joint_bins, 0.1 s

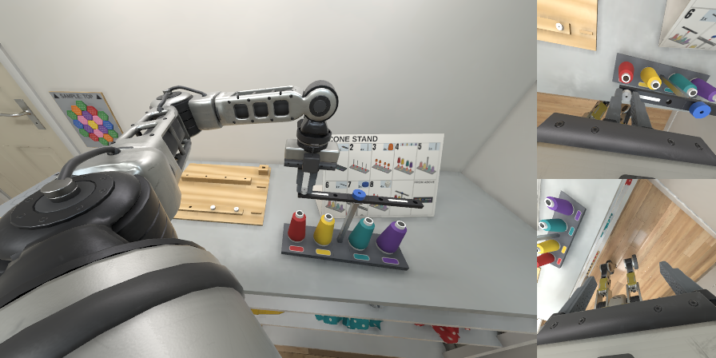R joints 125 42 -98 108 -60 97 -114, 374 -152 364, 0 0 -100, 0 -100 0, 110. L joints 90 64 -82 115 94 -98 93, 391 269 226, 0 0 -100, 66 -75 0, 16. Torso joints 418. Base. Head 49 38. Camera 96 66 524, 51 60 -62, 76 -65 0

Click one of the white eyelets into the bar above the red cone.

128 128 128 128 128 128 128 255 127 128 127 128 127 129 128 0 128 128 128 128 128 128
